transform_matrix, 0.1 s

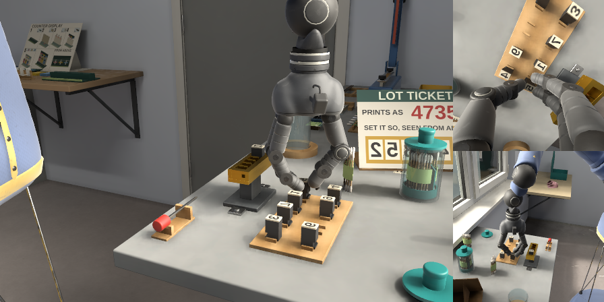R 685 90 50, 0 1 -100, -99 -14 0, 10, tips 0 -17 175, 15 13 176, -15 19 178. Camera 669 -582 311, -16 94 -31, 99 16 -2
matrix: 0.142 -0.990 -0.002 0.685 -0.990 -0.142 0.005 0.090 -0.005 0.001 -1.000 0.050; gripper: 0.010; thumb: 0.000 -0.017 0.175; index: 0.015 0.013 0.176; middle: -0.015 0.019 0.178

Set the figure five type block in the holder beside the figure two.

matrix: 0.142 -0.990 -0.002 0.685 -0.990 -0.142 0.005 0.090 -0.005 0.001 -1.000 0.079; gripper: 0.000; thumb: 0.000 -0.012 0.174; index: 0.015 0.012 0.176; middle: -0.015 0.011 0.176
